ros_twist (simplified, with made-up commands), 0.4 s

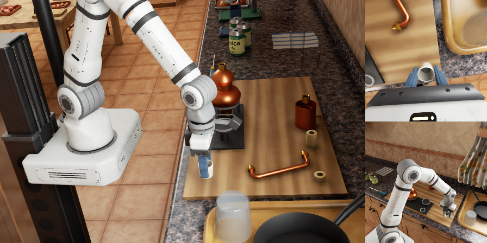R 468 -187 70, -1 0 -100, -1 -100 0, 39. Camera 683 -1153 784, -23 84 -50, 97 20 -11

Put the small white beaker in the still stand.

twist: {linear: {x: -0.040, y: 0.203, z: 0.077}, angular: {x: 0.00, y: 0.00, z: 0.00}}
gripper: {position: 0.034}
